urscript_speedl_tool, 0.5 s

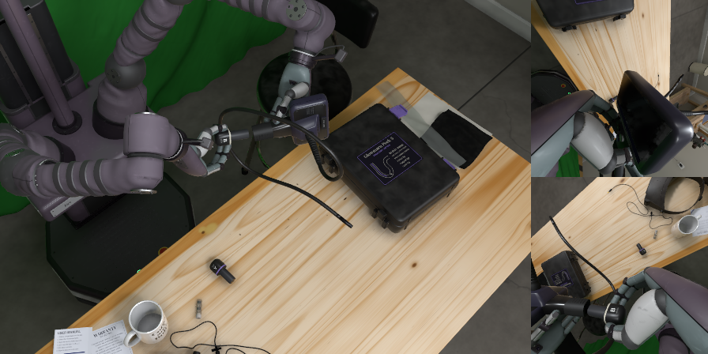R -87 1002 698, 48 39 78, 0 90 -44, 27, tips 15 19 139, 25 61 140, 7 60 140, -9 36 58, -23 36 52. L 36 1014 740, -48 4 -88, -14 -99 3, 29, tips 14 -18 139, 18 -62 141, 5 -61 141, -12 -54 136, -27 -57 121. Camera 1428, 0 86 52, 100 -1 0

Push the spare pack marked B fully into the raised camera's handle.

speedl(in_tool([0.002, 0.002, 0.008, 0.00, 0.01, -0.03]), a=5) # right
rq_move(229) # right
set_thumb([0.000, 0.000, 0.000]) # right
set_index([0.000, 0.000, 0.000]) # right
set_middle([0.000, 0.000, 0.000]) # right
set_ring([0.000, 0.000, 0.000]) # right
set_little([0.000, 0.000, 0.000]) # right
speedl(in_tool([0.000, 0.000, 0.000, 0.00, 0.00, 0.00]), a=5) # left
rq_move(225) # left
set_thumb([0.000, 0.000, 0.000]) # left
set_index([0.000, 0.000, 0.000]) # left
set_middle([0.000, 0.000, 0.000]) # left
set_ring([0.000, 0.000, 0.000]) # left
set_little([0.000, 0.000, 0.000]) # left
